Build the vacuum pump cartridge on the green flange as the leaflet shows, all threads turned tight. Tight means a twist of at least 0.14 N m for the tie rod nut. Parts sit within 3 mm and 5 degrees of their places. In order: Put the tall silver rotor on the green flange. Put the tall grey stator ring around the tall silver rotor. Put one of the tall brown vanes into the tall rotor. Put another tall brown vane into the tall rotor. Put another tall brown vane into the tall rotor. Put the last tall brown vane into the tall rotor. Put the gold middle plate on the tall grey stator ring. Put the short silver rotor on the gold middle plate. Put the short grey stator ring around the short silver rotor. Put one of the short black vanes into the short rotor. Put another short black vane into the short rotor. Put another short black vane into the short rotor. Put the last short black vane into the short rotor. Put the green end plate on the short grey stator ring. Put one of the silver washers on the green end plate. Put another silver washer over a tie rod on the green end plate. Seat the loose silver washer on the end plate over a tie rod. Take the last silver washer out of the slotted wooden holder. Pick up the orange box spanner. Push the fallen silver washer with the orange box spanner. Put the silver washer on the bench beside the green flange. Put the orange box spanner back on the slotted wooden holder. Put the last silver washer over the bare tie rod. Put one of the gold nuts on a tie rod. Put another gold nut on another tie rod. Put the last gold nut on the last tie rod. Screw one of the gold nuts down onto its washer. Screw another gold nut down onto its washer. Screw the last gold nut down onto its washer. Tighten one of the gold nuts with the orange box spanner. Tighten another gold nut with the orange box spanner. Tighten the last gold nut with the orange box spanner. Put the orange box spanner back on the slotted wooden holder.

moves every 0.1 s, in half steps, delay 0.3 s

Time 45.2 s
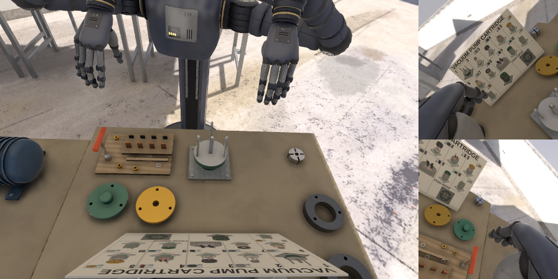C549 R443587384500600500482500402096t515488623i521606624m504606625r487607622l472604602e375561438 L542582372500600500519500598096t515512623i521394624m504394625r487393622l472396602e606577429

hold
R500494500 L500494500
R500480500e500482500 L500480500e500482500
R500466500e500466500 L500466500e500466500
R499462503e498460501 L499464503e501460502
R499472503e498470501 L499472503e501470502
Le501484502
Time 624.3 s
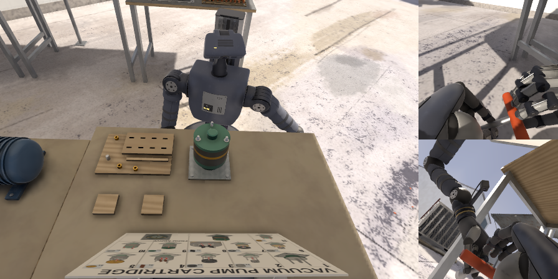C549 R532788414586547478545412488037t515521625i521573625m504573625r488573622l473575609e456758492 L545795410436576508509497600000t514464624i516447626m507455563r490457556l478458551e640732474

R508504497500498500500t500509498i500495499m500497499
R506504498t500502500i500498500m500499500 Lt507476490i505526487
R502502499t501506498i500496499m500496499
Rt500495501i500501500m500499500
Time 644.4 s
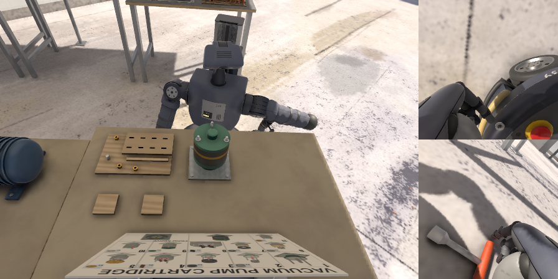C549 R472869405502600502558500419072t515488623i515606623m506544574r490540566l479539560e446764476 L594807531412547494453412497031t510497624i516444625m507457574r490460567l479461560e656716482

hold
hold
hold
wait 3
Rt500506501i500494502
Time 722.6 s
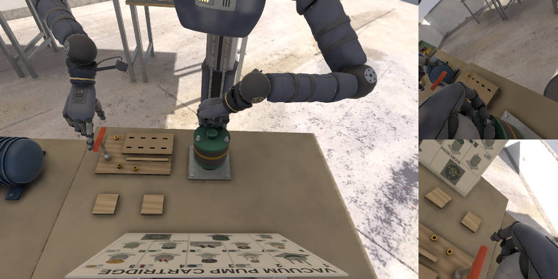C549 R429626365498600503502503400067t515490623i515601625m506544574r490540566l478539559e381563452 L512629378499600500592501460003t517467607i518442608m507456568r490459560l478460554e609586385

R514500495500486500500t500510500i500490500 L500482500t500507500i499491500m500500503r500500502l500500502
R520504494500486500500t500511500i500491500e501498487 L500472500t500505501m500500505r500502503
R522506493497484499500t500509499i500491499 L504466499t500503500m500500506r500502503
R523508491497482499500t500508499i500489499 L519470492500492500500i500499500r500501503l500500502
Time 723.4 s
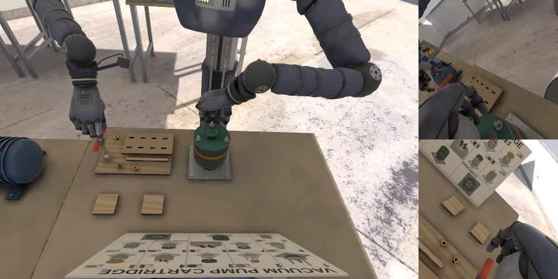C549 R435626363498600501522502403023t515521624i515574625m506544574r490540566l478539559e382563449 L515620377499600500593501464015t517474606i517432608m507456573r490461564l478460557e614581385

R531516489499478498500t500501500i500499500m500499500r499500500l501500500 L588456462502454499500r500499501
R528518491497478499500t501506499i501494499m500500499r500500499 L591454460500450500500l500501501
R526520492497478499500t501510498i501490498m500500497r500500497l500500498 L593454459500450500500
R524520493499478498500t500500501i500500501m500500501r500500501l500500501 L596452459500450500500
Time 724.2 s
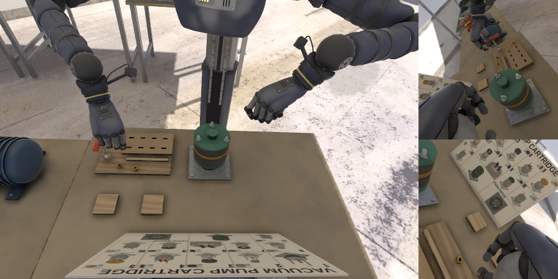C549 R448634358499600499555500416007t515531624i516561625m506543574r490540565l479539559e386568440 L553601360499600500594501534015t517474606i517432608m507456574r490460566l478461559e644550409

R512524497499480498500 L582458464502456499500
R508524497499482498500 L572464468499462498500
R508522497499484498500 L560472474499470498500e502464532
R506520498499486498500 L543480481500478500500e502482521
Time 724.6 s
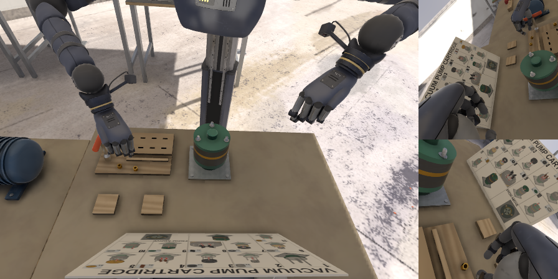C549 R451639357501600498566498425009t515530624i515564625m507544574r490540566l479539560e388570437 L573591351499600500576501565015t517474606i517432608m507456574r490460566l479461559e649531421

R503520498499488498500 L530486487500484500500
R502520499500488500500 L514494493
R503518501500488500500 L503498498
R500514500500492500500 L500500500500500500500
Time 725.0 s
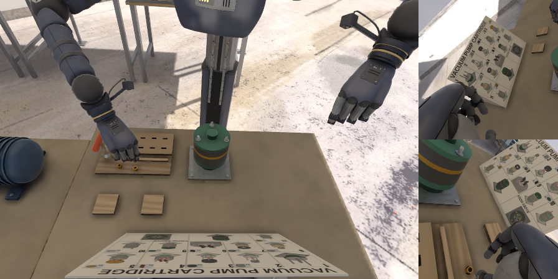C549 R452643357502600498574497432009t515530624i515564625m507544574r490540566l479539560e390571435 L582586347499600500564501577015t517474606i517432608m507456574r490460566l479461559e649525426

R500512500500494500500
R500510500500494500500
R500508500499494498500
R500504500
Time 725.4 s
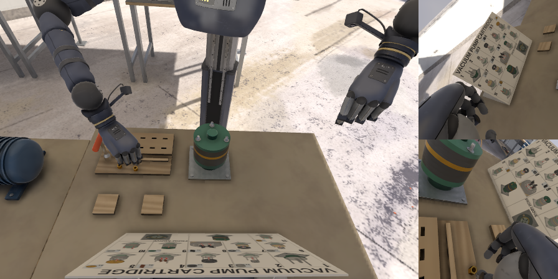C549 R453647357502600498578497438009t515530624i515564625m507544574r490540566l479539560e391573433 L584586346499600500562501578015t517474606i517432608m507456574r490460566l479461559e649525427

hold
R500500500
hold
hold
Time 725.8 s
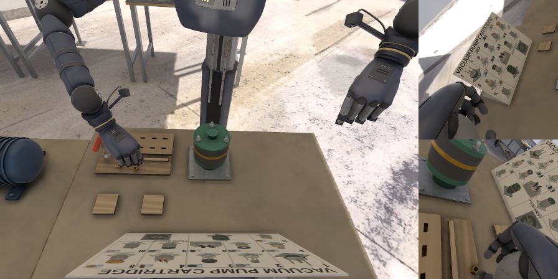C549 R453649356503600497580496441009t515530624i515564625m507544574r490540566l479539560e392573433 L584586347499600499562501578015t517474606i517432608m507456574r490460566l479461559e649525427

R500512500e501500494
R497526499503500501500
R497528499
R499526498
R500522500
R501518502
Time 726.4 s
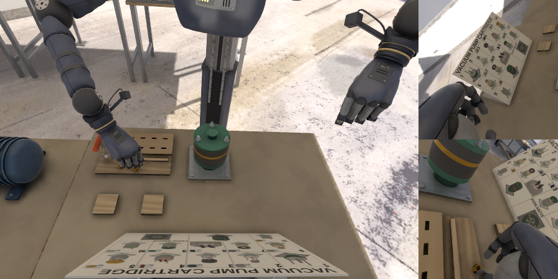C549 R453653356503600499580497441009t515530624i515564625m507544574r490540566l479539560e393575432 L584586347499600499562501578015t517474606i517432608m507456574r490460566l479461559e649525427

R500510500
hold
hold
hold
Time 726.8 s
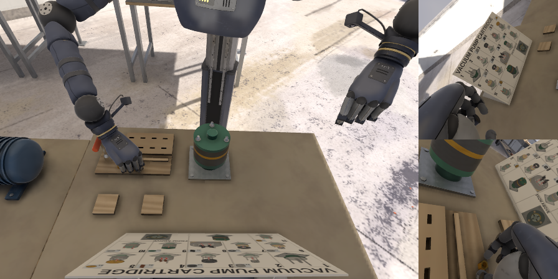C549 R453657357503600499580497441009t515530624i515564625m507544574r490540566l479539560e394577432 L584586347499600499562501578015t517474606i517432608m507456574r490460566l479461559e649525427

Rt500504501i500497501
hold
Rt500504500i500495500
Rt500506500i501493500
Ri501494500
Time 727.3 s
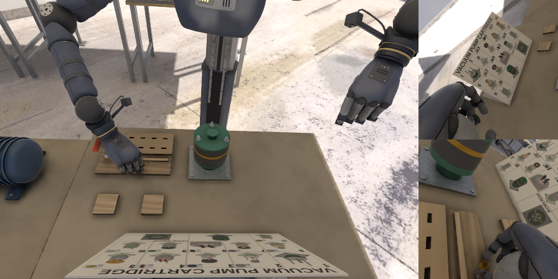C549 R453657356503600499580497441005t515533625i515562626m507543574r490540566l479539560e394577432 L584586347499600499562501578015t517474606i517432608m507456574r490460566l479461559e649525427

Rt500503499i500496499
Rt501509497i501491496m500500498r500500498l500500499
Rt502515494i503485493m500500497r500500497l500500497
R500492500500498500500t502518493i503483493m500500497r500500497l501500497
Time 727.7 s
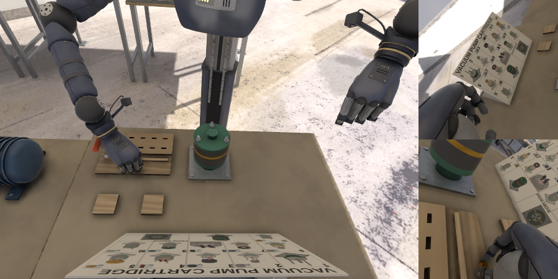C549 R453657356503600499580497441002t515534625i516559626m507543574r490540566l479539560e394577432 L584586347499600499562501578015t517474606i517432608m507456574r490460566l479461559e649525427

R500478500500494500500m500500497r500500497
R500462500500486500500m500500497r500500497l501501498
R503450501500478500500m500500497r500500497l500500498
R511442502500470500500m500500497r500500497l500500498
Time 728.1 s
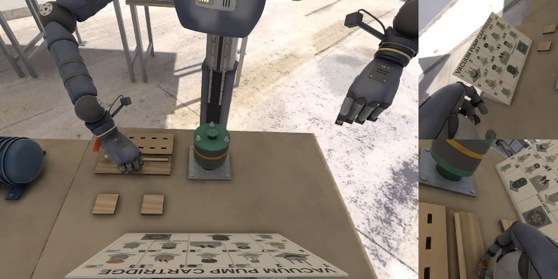C549 R453655356503600499582497442000t515535624i516558625m507544571r490540563l479539557e394576432 L584586347499600500562501578015t517474606i517432608m507456574r490460566l479461559e649525427

R519434504500462500500m500500497r500500497l500500498
R529430504500454500500e505474468
R542430505500450500500m500500497r500501498l500501498
R555436506502450499500
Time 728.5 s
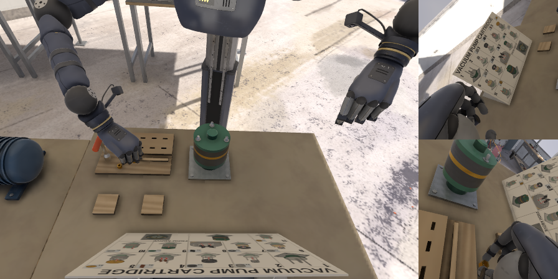C549 R455642357503600499592497462000t515536624i516558625m507544567r490540559l479540554e393572429 L584586347499600499562501578015t517474606i517432608m507456574r490460566l479461559e649525427

R566446508502450499500
R574452510500452500500m500501498r499501499l500501499
R584458510501452502500
R591462513501450502500e559486431
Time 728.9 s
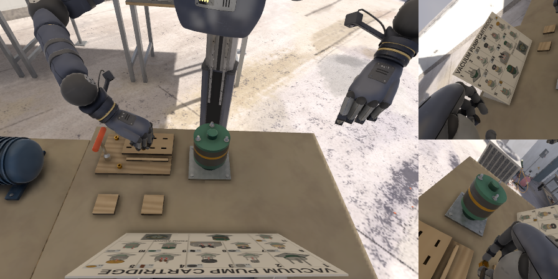C549 R466628358503600500600497499000t515536624i516558625m507544564r491541557l479541552e397568420 L584586347499600499562501578015t517474606i517432608m507456574r490460566l479461559e649525427

R594464514500450500500r500502499
R588464513500452500500
R584466513502454499500
R570476511502460499500
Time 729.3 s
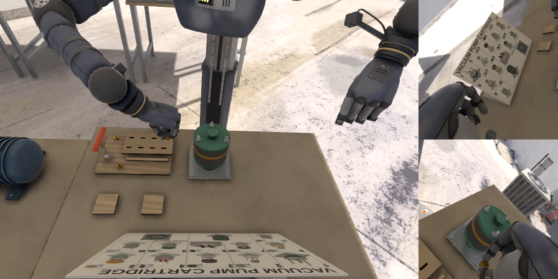C549 R486619361502600501593497536001t515536624i516558625m507545563r490542556l478542551e410566405 L584586347499600499562501578015t517474606i517432608m507456574r490460566l479461559e649525427

R551494507500468500500
R528512505500476500500
R511522502500486500500
R500520500500494500500
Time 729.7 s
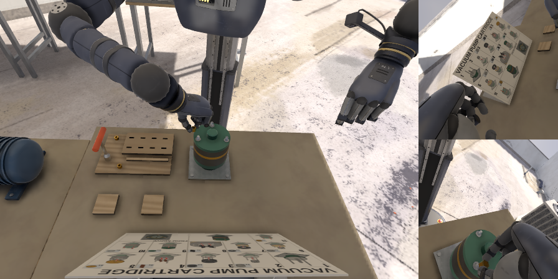C549 R502615364502600502576497565001t515536624i516558625m507545563r490543556l478542551e425565395 L584586347499600499562501578015t517474606i517432608m507456574r490460566l479461559e649525427

R498510501
hold
R500500500
hold
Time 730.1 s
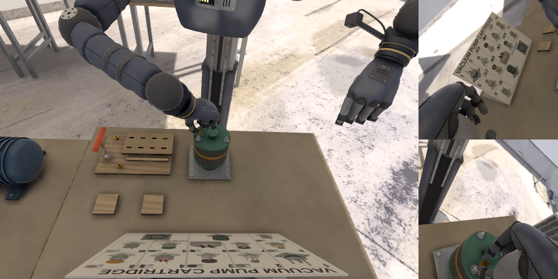C549 R503618364502600502573497568001t515536624i516558625m507545563r490543556l478542551e428566394 L584586347499600500562501578015t517474606i517432608m507456574r490460566l479461559e649525427

hold
hold
R497504499
R496510501
R497510499
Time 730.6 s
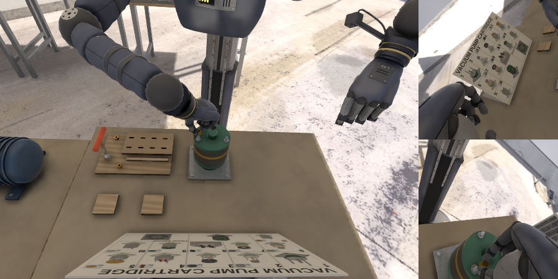C549 R503618364502600502573497568001t515536624i516558625m507545563r490543556l478542551e428566394 L584586347499600500562501578015t517474606i517432608m507456574r490460566l479461559e649525427

R500508500
R500506500e501494497
R500506500e501494497
R500504500
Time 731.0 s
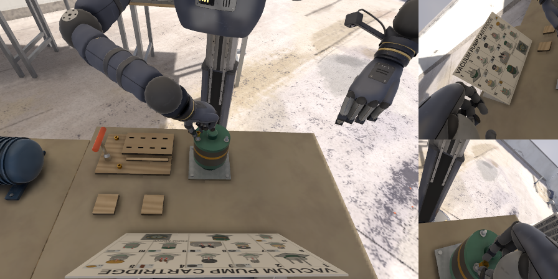C549 R502620363502600502573497568001t515536624i516558625m507545563r490543556l478542551e428567395 L584586347499600499562501578015t517474606i517432608m507456574r490460566l479461559e649525427

R499506503
hold
Rt503517494
hold
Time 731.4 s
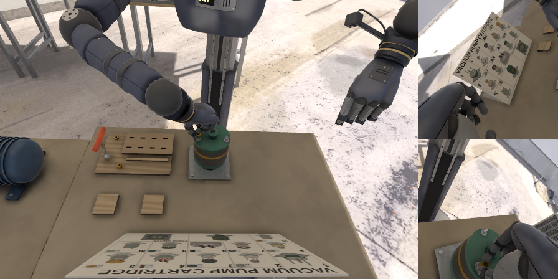C549 R502621364502600502573497568001t515536624i516558625m507545563r490543556l478542551e428567395 L584586347499600499562501578015t517474606i517432608m507456574r490460566l479461559e649525427

hold
R500502500
R500506500
R500508500
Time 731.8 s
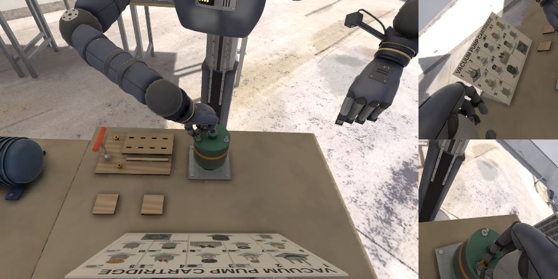C549 R502622364502600502573497568001t515536624i516558625m507545563r490543556l478542551e428567395 L584586347499600500562501578015t517474606i517432608m507456574r490460566l479461559e649525427

R500506500500502500500
R500504500500522500500
R500502500500546500500
R499502498500576500500
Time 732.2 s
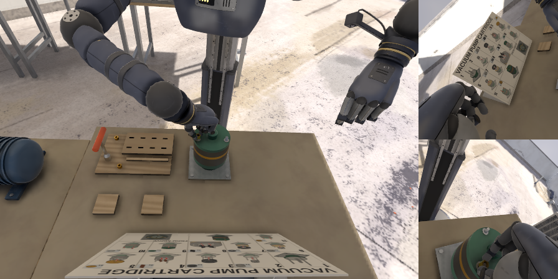C549 R502623363502600502575497566001t515535624i516558625m507545563r490543556l478542551e428567395 L584586346499600500562501578015t517474606i517432608m507456574r490460566l479461559e649525427

R499502498500598500500e425502546
R499502498499598498500
R499502498499588498500
R499502498499582498500e465510534
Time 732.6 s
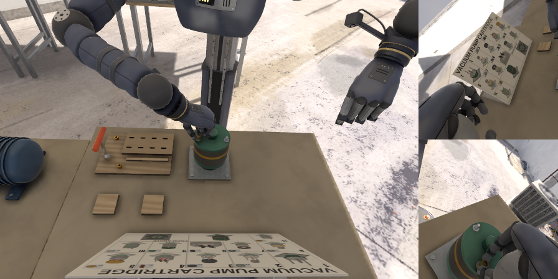C549 R502623363502600501598498521001t516536624i516558625m507545563r490543556l478542551e416569402 L584586347499600499562501578015t517474606i517432608m507456574r490460566l479461559e649525427

R500502500500580500500
R498502501500580500500
R500504500498582501500
R499502498498592501500
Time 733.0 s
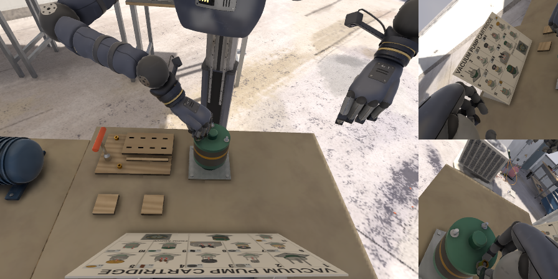C549 R502623363502600500588498453001t516536624i516558625m507545563r490543556l478542551e408570409 L584586347499600499562501578015t517474606i517432608m507456574r490460566l479461559e649525427

R499502498500602500500
R499502498500610500500
R499502498498616501500
R499502498499618503500
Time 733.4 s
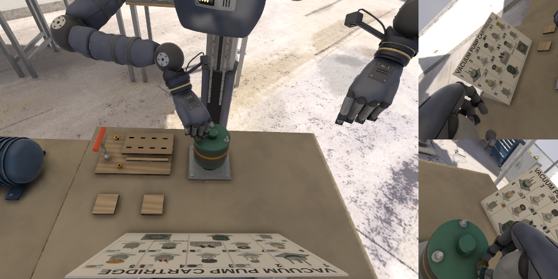C549 R502623363502600498545498411001t516536624i516558625m507545563r490543556l478542551e413581412 L584586347499600499562501578015t517474606i517432608m507456574r490460566l479461559e649525427

R500502500499614503500e616540479
R503502501501586502500e570468443
R500502500501554502500e524408418
R497502499501540502500e515394422
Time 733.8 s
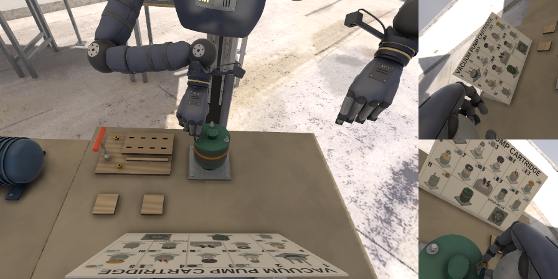C549 R503623363500600497454497411001t515536624i516558625m507545563r490543556l478542551e436594409 L584586347499600499562501578015t517474606i517432608m507456574r490460566l479461559e649525427

R497500499501538502500e524410440
R497500499502530503500e523440463
hold
hold
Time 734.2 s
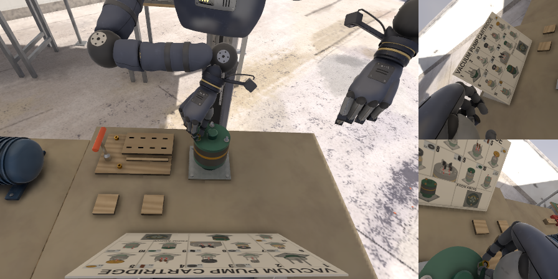C549 R502623363499600496429497429001t515535624i516558625m507545563r490543556l478542551e441575394 L584586347499600499562501578015t517474606i517432608m507456574r490460566l479461559e649525427

R496502501
hold
Rt500509497i501491497e499494498
Rt499500500i500501500e501486494
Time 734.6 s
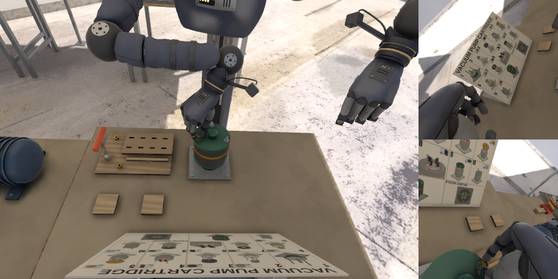C549 R502623363498600497427497431001t516535624i516558625m507545563r490543556l478542551e442572392 L584586347499600499562501578015t517474606i517432608m507456574r490460566l479461559e649525427

Rt500499500i500502500
Rt500498500i500503500
Rt500497500i500504500
Ri499504500
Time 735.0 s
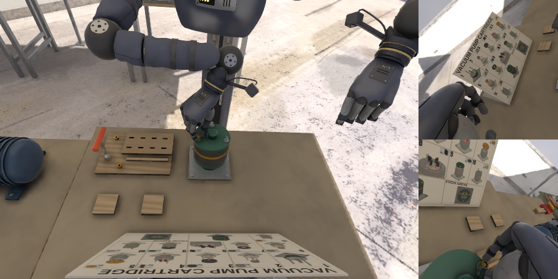C549 R502623363498600498427497431004t516533624i516559625m507545563r490543556l478542551e442570391 L584586347499600499562501578015t517474606i517432608m507456574r490460566l479461559e649525427

Rt500498500
Rm500499503r500498502l500499501
R500498500t500499500m500500504r500499504l501497503
R500494500m500499508r500497505l501498505e501486494
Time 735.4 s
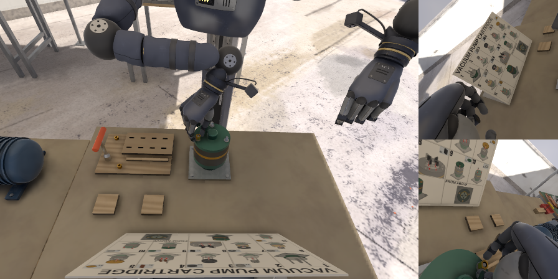C549 R502623363498600498427497431009t515530624i515563625m507545563r490543556l478542551e442570391 L584586347499600500562501578015t517474606i517432608m507456574r490460566l479461559e649525427

R500490500r500499506l500499503e500476490
R500484500m499501504r500500504l500500502e500474490
R500476500m499500502r500501503l500500502e498470489
R500468500m500500502r500500502e500456486
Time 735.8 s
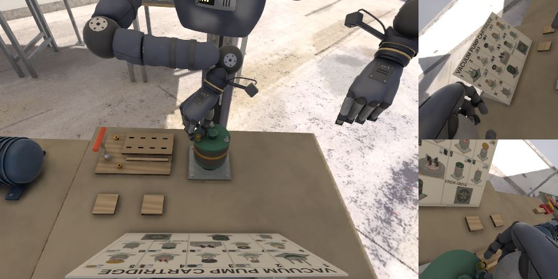C549 R502622363498600498427497431009t515530624i515564625m507544571r490540562l478539556e442567390 L584586347499600500562501578015t517474606i517432608m507456574r490460566l479461559e649525427

R491474504500498500500m500500502r500500502l501500502e489452488
R473492511500490500500m500500502e471456496
R455508516500484500500r500500501l500500502e453456503
R439514520500478500500e434464513
